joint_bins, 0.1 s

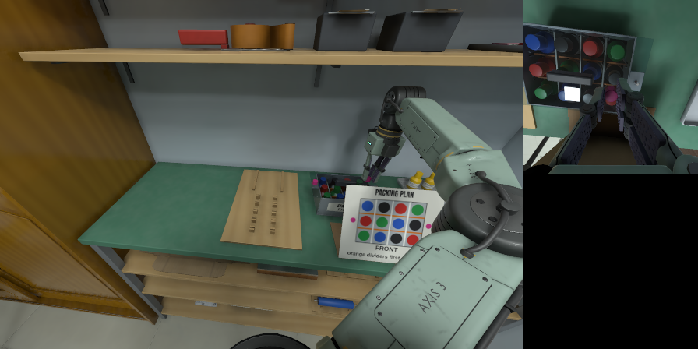R joints 60 110 -90 58 -72 100 -5, 780 -304 151, 0 1 -100, 10 -100 -1, 16. Torso joints 602. Base. Camera 243 9 527, 80 9 -60, 11 -99 0

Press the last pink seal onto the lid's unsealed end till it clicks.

125 127 126 118 126 129 126 0 128 128 128 128
